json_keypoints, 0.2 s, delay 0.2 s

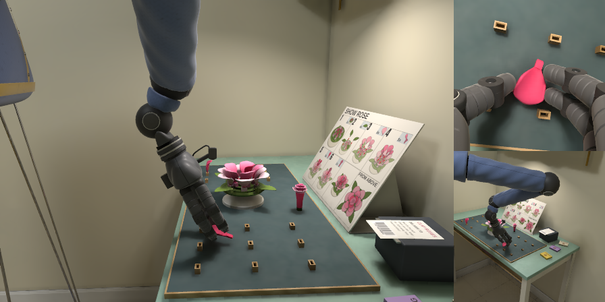R 592 -308 855, 43 -19 -88, -16 -98 13, 32, tips 0 -27 177, 15 25 177, -15 29 179. Base. Camera 435 -926 1174, 28 93 -23, 96 -29 -2
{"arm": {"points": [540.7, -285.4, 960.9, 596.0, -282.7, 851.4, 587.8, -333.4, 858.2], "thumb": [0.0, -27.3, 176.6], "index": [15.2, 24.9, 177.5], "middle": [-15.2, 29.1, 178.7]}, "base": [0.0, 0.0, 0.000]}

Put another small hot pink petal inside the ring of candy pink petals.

{"arm": {"points": [554.1, -291.4, 1006.1, 595.9, -290.6, 892.1, 591.0, -326.9, 896.0], "thumb": [0.0, -24.3, 175.3], "index": [15.2, 25.5, 177.3], "middle": [-15.2, 23.7, 177.4]}}
